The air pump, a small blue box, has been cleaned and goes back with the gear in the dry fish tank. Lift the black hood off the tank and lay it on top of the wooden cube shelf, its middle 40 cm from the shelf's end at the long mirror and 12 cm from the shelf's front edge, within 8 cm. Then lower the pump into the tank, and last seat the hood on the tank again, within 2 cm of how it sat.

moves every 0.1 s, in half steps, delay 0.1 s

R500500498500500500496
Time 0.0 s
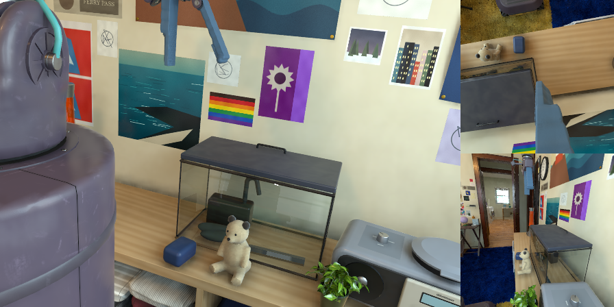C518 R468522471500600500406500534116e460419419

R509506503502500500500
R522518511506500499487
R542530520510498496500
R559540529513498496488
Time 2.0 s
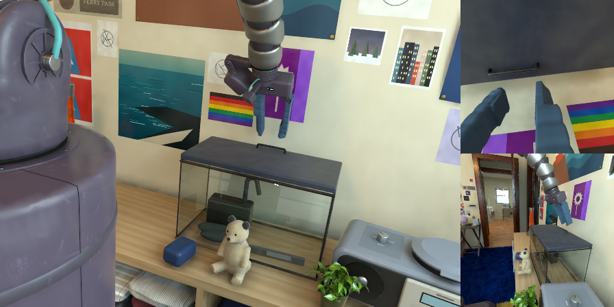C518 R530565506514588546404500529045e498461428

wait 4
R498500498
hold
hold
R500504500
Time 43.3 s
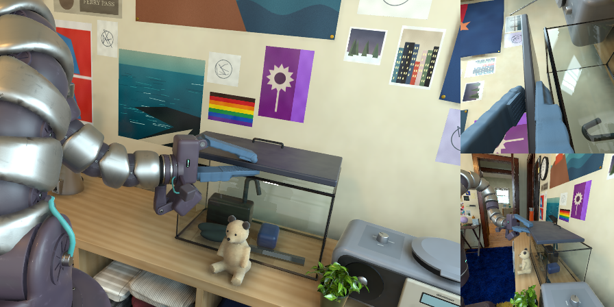C518 R523572451594501535499600498015e414526422

hold
hold
hold
R499516496
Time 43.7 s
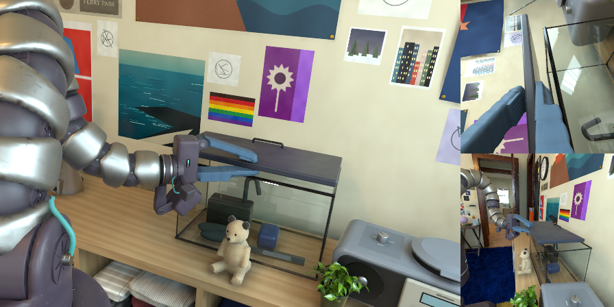C518 R523572451594501534499600498015e416525422

R499534494
R499536496
R499530496498500502525
R501516496
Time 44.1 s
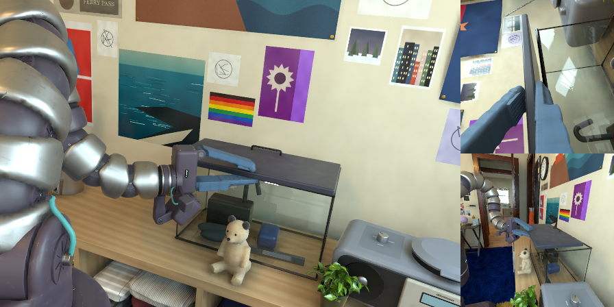C518 R523579451594501534499600498016e416531425

R502506498
hold
R500502498
R499510494502500500500
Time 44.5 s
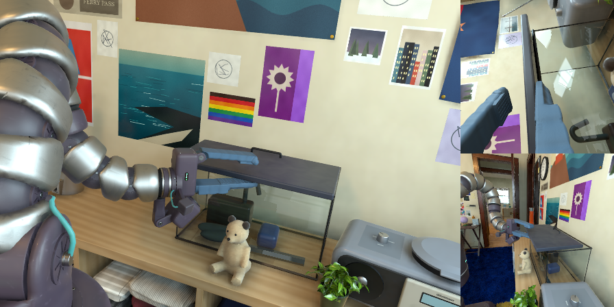C518 R523580451594502534499600498040e416532425

R494520491504502497500
R480518475502508498500
R465508459500516500500
R464496453500518500500
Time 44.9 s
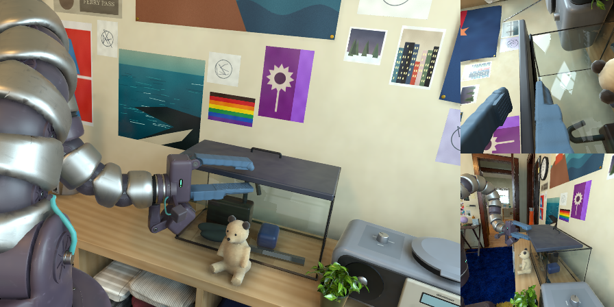C518 R519582446596500529500600500040e413534426

R475486456500516500500
R495478470500512500500
R516476487
R525482504
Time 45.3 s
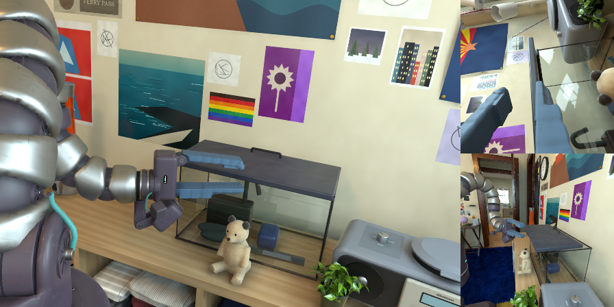C518 R517578440598500521500600499040e413528426

R520492513
R516500522
R515502528
R513504532
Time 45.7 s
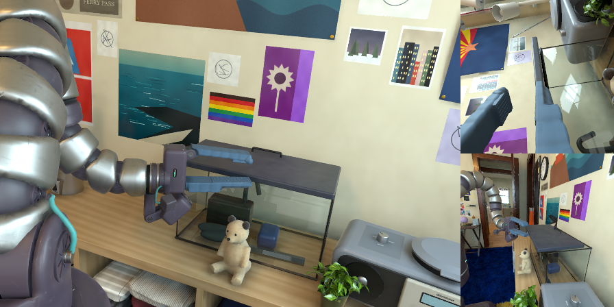C518 R520577445598500520500600500040e417527428

R513502532
R511502531
R510502525
R507502515
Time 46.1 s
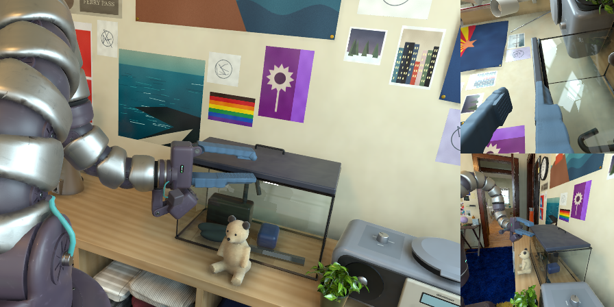C518 R523577452598500520500600499040e421527431

Re508486497
hold
R500500498
R498500498500500500505
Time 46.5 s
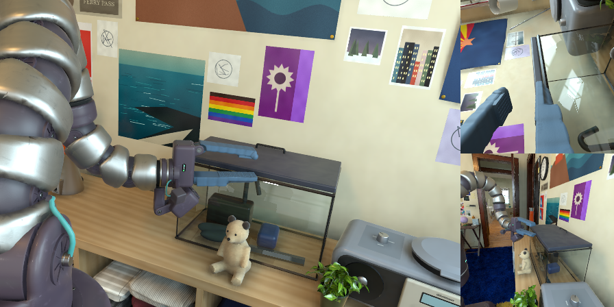C518 R523577453598500521500600500040e422526431

R485500492
R469500485502500500516
R450498480
R437496476500500500510
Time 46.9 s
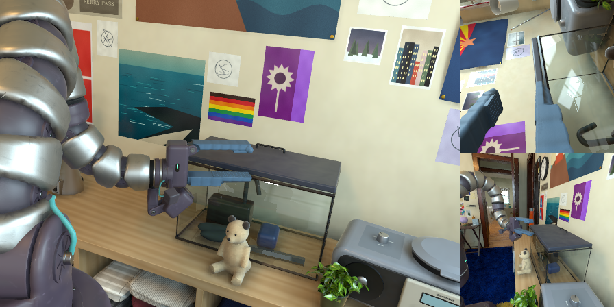C518 R517577450598500521500600500056e416526429

R433496474
R439498473500502500505
R454498477
R469498483
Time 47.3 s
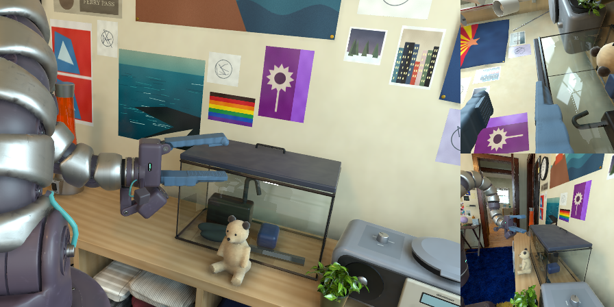C518 R504576446598501522499600500070e404524424

R486500490
Re504488499
hold
R501502496
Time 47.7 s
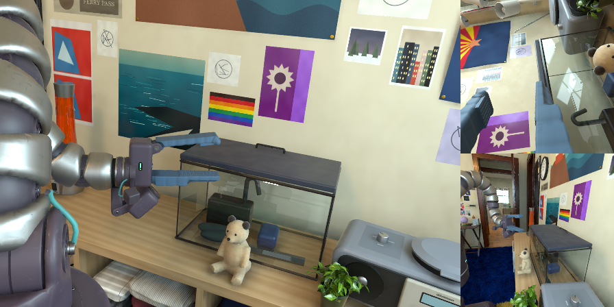C518 R502576445598500521500600500070e403523424

hold
hold
hold
hold
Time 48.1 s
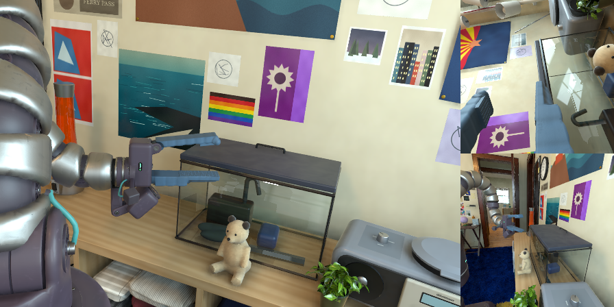C518 R502576445598500521500600500070e403524424

hold
hold
hold
hold
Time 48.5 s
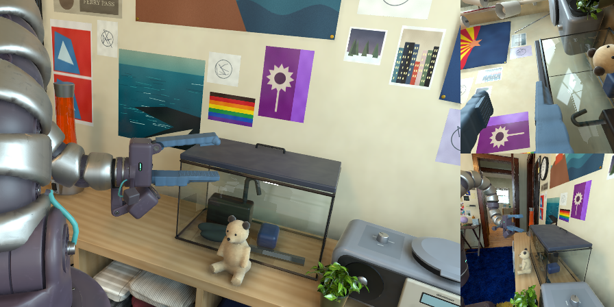C518 R502576445598500521500600500070e403524424

hold
hold
hold
hold
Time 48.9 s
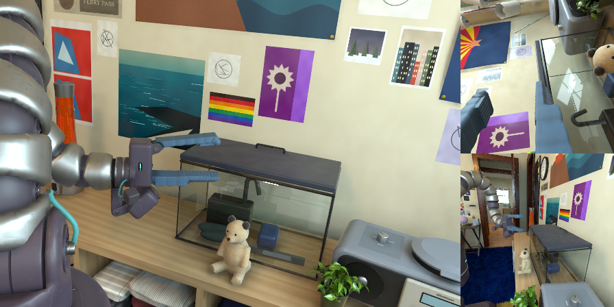C518 R502576445598500521500600500070e403524424

done
